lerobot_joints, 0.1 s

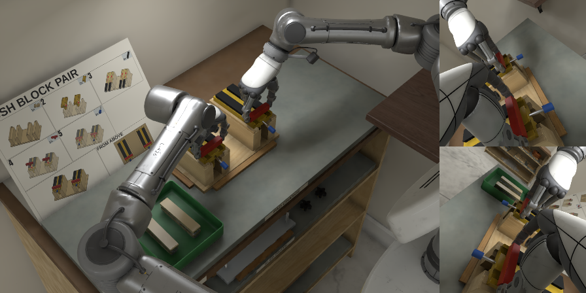R joints 80 69 -69 96 124 -64 -48, 647 -246 137, 0 0 -100, 8 100 0, 44, tips 12 9 134, 16 89 135, 7 49 67, -12 47 60. L joints 82 33 -62 92 96 -62 -16, 649 -78 138, 2 -1 -100, -5 100 -1, 43, tips 12 -11 134, 17 -91 136, 7 -49 68, -11 -47 60. Torso joints 648. Base. Camera -17 533 1127, 48 -47 -74, -70 -71 -1
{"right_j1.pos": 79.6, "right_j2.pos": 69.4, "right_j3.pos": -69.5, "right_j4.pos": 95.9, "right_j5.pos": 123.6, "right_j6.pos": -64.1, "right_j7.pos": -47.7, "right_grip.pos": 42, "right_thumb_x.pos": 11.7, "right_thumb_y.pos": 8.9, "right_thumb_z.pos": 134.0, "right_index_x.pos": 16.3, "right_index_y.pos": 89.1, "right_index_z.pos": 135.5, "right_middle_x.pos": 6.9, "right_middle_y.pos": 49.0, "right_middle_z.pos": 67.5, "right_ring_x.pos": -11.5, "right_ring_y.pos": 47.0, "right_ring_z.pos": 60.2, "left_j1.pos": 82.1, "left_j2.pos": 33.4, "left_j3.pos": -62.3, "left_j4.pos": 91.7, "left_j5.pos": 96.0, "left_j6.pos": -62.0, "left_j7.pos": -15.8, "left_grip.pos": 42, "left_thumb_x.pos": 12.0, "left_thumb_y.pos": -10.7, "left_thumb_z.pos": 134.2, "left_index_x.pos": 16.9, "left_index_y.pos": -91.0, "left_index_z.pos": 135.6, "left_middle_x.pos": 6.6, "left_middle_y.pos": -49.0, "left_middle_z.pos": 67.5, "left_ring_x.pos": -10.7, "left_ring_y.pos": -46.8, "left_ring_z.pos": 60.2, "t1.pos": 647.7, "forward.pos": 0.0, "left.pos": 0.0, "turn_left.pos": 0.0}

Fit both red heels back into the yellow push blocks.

{"right_j1.pos": 79.5, "right_j2.pos": 69.4, "right_j3.pos": -69.5, "right_j4.pos": 95.7, "right_j5.pos": 123.7, "right_j6.pos": -64.1, "right_j7.pos": -47.9, "right_grip.pos": 28, "right_thumb_x.pos": 11.7, "right_thumb_y.pos": 18.9, "right_thumb_z.pos": 134.0, "right_index_x.pos": 17.3, "right_index_y.pos": 80.1, "right_index_z.pos": 135.5, "right_middle_x.pos": 7.0, "right_middle_y.pos": 48.6, "right_middle_z.pos": 67.7, "right_ring_x.pos": -11.1, "right_ring_y.pos": 46.3, "right_ring_z.pos": 60.3, "left_j1.pos": 82.0, "left_j2.pos": 33.4, "left_j3.pos": -62.3, "left_j4.pos": 91.7, "left_j5.pos": 96.0, "left_j6.pos": -62.0, "left_j7.pos": -15.9, "left_grip.pos": 27, "left_thumb_x.pos": 12.0, "left_thumb_y.pos": -19.7, "left_thumb_z.pos": 134.2, "left_index_x.pos": 16.9, "left_index_y.pos": -82.0, "left_index_z.pos": 135.6, "left_middle_x.pos": 6.7, "left_middle_y.pos": -48.6, "left_middle_z.pos": 67.8, "left_ring_x.pos": -10.7, "left_ring_y.pos": -46.1, "left_ring_z.pos": 60.5, "t1.pos": 647.5, "forward.pos": 0.0, "left.pos": 0.0, "turn_left.pos": 0.0}
